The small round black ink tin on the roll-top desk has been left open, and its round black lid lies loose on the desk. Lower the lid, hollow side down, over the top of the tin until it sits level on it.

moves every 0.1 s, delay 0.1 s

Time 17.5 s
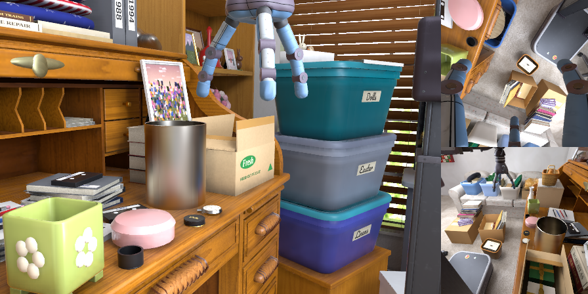C508 R513497382500600500590500456142t500418647i571541647m429541647e538436385

hold
R499500504500504500500t500506500i495497500m505497500
R497500510500511501500t500512500i490494500m510494500
R493500519499522504500i490494500m510494500
R490499528498532508500t500509499i491495499m509495499
R488498535497540512500t500506500i491495500m509495500
R488497540496545516500t500506500i490495500m510495500
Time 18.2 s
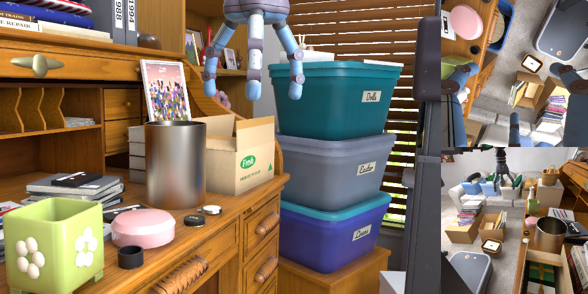C508 R512497387497600500581502441122t500430647i560534647m440534647e538436389

R487495542494547518500t500506500i490494500m510494500
R487493542493547519500t500507500i490494500m510494500
R486492543492548517500t500507500i490494500m510494500
R485493544490548514500t500508500i490494500m510494500
R484495545489549509500t500508500i490494500m510494500
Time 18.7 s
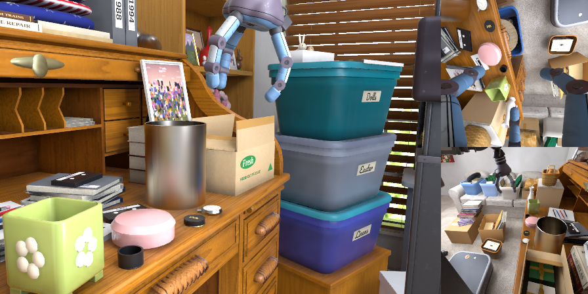C508 R506495402475597501531509405094t500440647i546526647m454526647e546436401

R484497545488550506500t500509500i491495500m509495500
R484499545487550504500t500509500i496497500m504497500
R484499545487550503500t500509500i496498500m504498500
R484500545487550502500t500507500i499499500m501500500
R484500545487549502500t500509498i486492496m514492496
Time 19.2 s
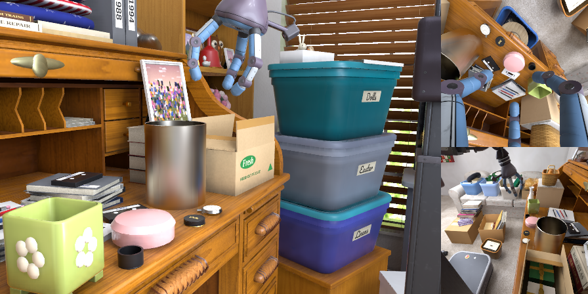C508 R501494418468595505473495404071t500452647i535520647m464520647e545436413

R485500541488545502500t500502500i499499500m501499500
R486500537489540503500t500503500i497499500m503498500
R489500530491533502500t500501501i505503502m495503502
R491500523493526502500
R495500515495517501500m497502500
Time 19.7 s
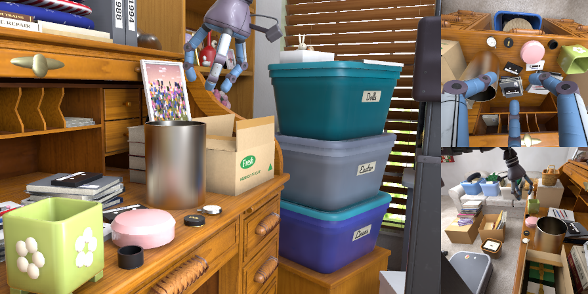C508 R495494435469595508422479442058t500460646i530518646m469518646e538436424

R497500508t500501500i502501500
R499500503499504501500
hold
hold
R500500500
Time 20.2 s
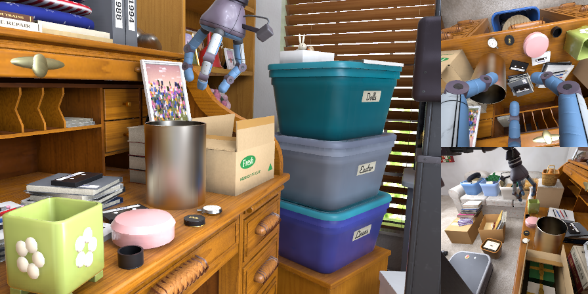C508 R493494439469595509414476455061t500461647i533519647m466519647e537436427

hold
R500501500
R500505500e499505500
R500511500e499511500
R500517500e499517500
R500524500e499523500
R500530500e498528500
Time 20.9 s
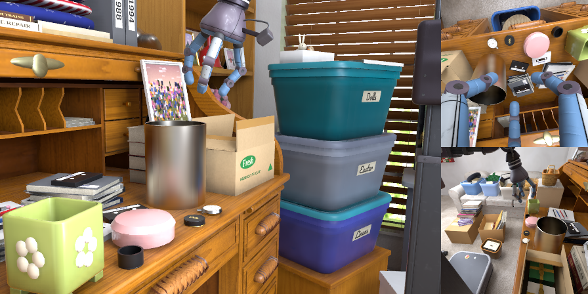C508 R493496439469594509414476455061t500462647i533519647m466519647e537438427

R500536500e496531501
R500538500e496532501
R500539500e496532501
R500537500e498532500
R500538500e498532500
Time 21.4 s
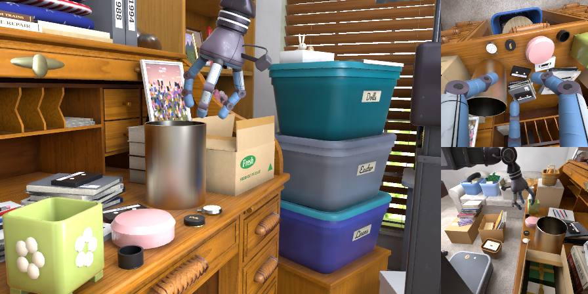C508 R493508439470595509414476455061t500462647i533519647m466519647e536449427

R500538500e499532500
R500537500e499532500
R500537500e499532500
R500537500e499532500
R500538500e498532500
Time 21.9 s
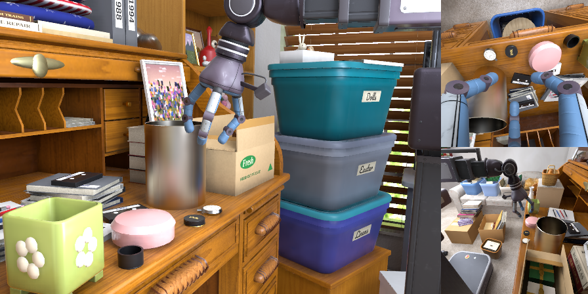C508 R493520439470595509414477455061t500462647i533519647m466519647e536462427

R500538500e499532500
R500537500e499532500
R500537500e499532500
R500537500e499532500
R500538500e499532500
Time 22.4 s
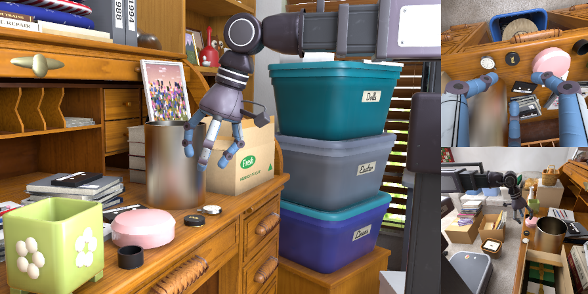C508 R493533439470595509414477455061t500462647i533519647m466519647e536474427

R500537500e499532500
R500537500e499532500
R500536500e500532500
R500533500e501532499
R500528500e502529499
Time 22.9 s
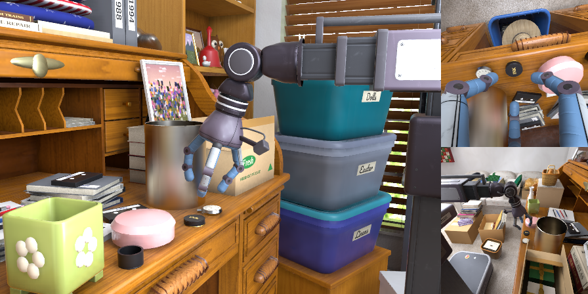C508 R493545439470595509414477455061t500462647i533519647m466519647e536487427

R500521500e502521499
hold
hold
hold
hold
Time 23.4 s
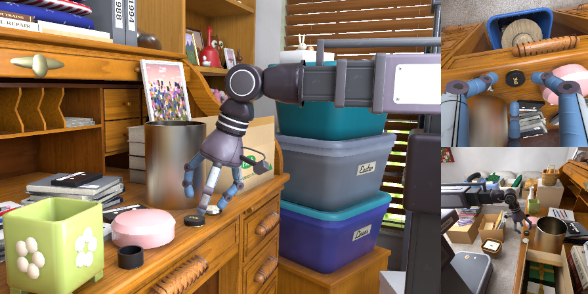C508 R493553439469594509414476455061t500462647i533519647m466519647e537495427

R496504501499500494500
R492507502497500488500
R486510504495500481500
R483509505493500477500
R484507505494500478500
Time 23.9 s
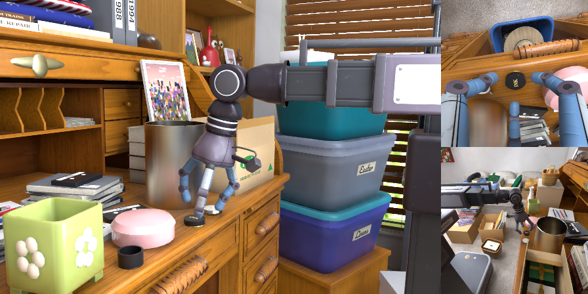C508 R491555440480598506412485456061t500462647i533519647m466519647e530495429

R487504504495500482500
R492501502497500488500
R497500501
hold
hold
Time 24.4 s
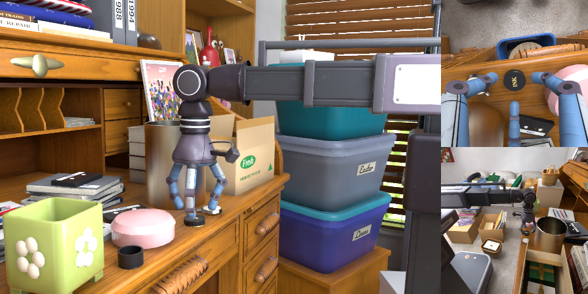C508 R488556441500600500410500456061t500462647i533519647m466519647e512495434

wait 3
R499501500
R499502500
R500503500
R500504500
R500504500
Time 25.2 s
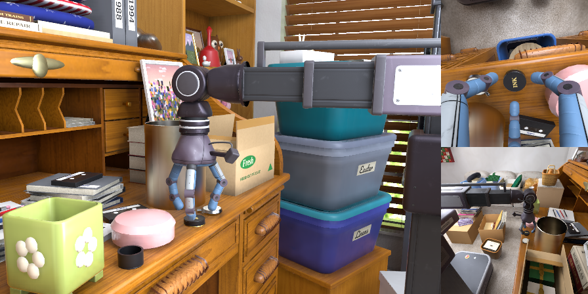C508 R488557441500600500410500456061t500462647i533519647m466519647e512495434

R500505500
R500506500
R500506500
R500507500
R500507500
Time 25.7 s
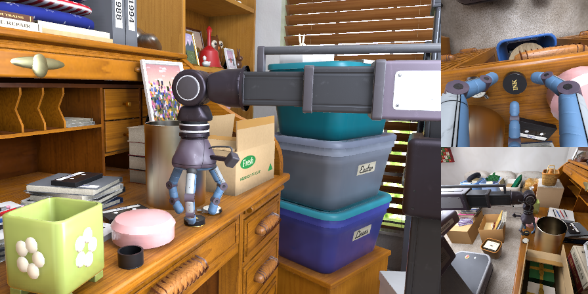C508 R488559441500600500410500456061t500462647i533519647m466519647e512497434

R500507500
R500506500
R500505500
R500505500
R500504500
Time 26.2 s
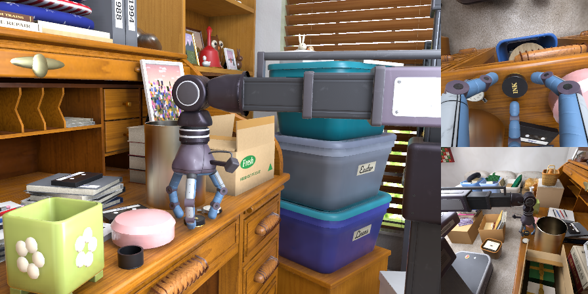C508 R488561441500600500410500456061t500462647i533519647m466519647e512500434

R500504500
R500500500
hold
hold
hold
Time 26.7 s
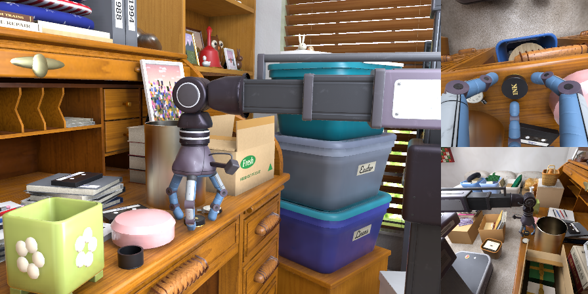C508 R488562441500600500410500456061t500462647i534519646m466519646e512501434

hold
Ri499500500
Rt500505500i496497500m504498500
hold
Rt500505500i496497500m504498500
Rt500505500i496498500m504498500
Rt500505500i496498500m504498500
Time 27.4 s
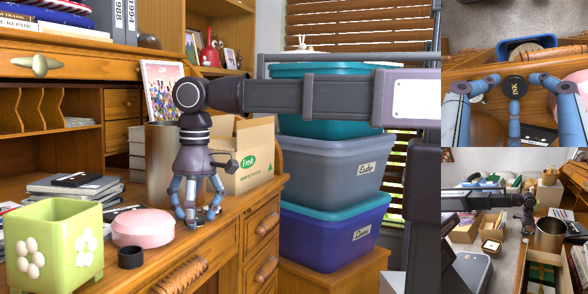C508 R488562441500600500410500456052t500467647i530517647m470518646e512500434

Rt500505500i496498500m504498500
Rt500505500i496498500m504498500
Rt500505500i496498500m504498500
Rt500501500i498499500m504497500
Rt500503498i495497498m504497498
Rt500508497i489494496m510494496
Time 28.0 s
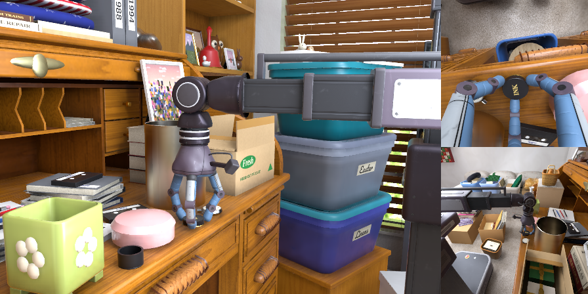C508 R488562441500600500410500456042t500473647i526515647m474515647e512500434

Rt500513495i484491493m515491493
hold
Rt500511496
hold
hold
R500499500
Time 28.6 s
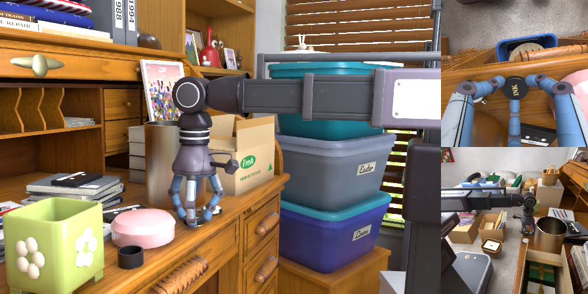C508 R488562441500600500410500456039t500474646i525514646m476514646e512500434

R500494500e500494500
R500486500e500486500
R500476500e500478500
R500467500e500472500
R500463500e500469500
R500463500e500468500
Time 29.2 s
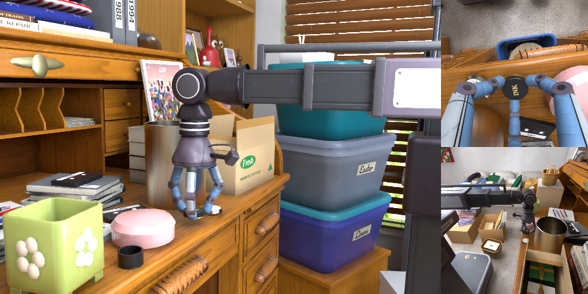C508 R488558441500600500410500456039t500474646i525514646m476514646e512495434

R500467500e500468500
R500476500e500476500
hold
hold
hold
